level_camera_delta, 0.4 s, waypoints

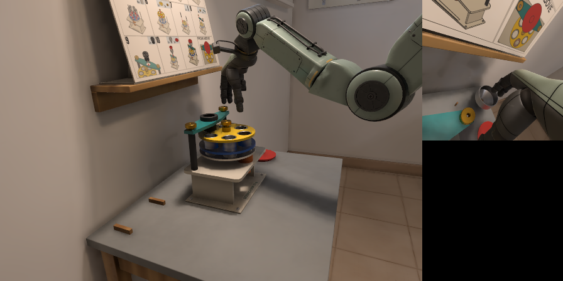R 59 174 874, 0 100 3, -24 -3 97, 112, tips 19 -10 148, 30 120 150, 8 122 150, -13 48 79. Camera 397, -2 32 95, 100 6 0

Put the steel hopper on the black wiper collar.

R489582618502487501502t500499500i500503500m500501500r500500500
